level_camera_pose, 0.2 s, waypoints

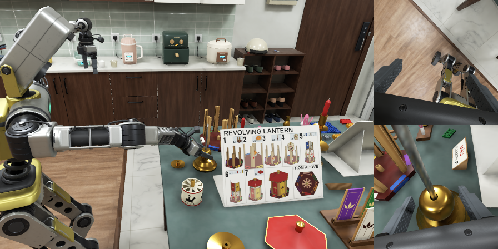R 110 672 1000, 75 58 31, 38 0 -92, 76. L -475 373 1279, 0 100 0, 64 0 -77, 110. Base. Camera 746, 1 47 88, 100 -3 0
R527668500575558531538500408076 L381593570500600500564500423110 B500500500

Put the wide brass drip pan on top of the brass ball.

R527668500576557532538500408076 L381593569
